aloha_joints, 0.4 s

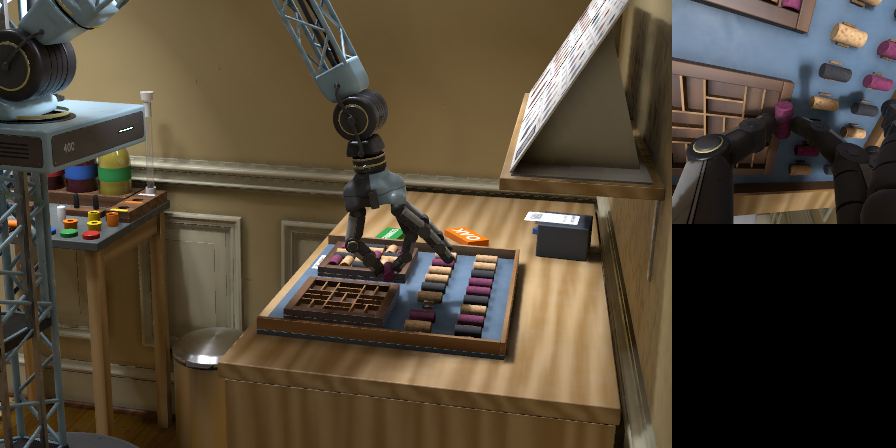R joints -2 46 1 104 5 18 -16, 766 53 86, 19 5 -98, 95 25 20, 14, tips 0 -20 176, 30 111 168, 0 17 178, -30 111 168. Torso joints 602. Camera 1170 -1504 616, -30 91 -27, 95 31 1
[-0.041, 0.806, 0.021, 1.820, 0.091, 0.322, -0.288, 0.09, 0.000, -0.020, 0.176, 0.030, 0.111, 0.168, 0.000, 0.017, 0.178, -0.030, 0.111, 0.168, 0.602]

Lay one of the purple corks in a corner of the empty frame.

[-0.106, 0.813, -0.041, 1.852, 0.171, 0.271, -0.134, 0.00, 0.000, -0.018, 0.175, 0.030, 0.111, 0.168, 0.000, 0.014, 0.177, -0.030, 0.111, 0.168, 0.602]
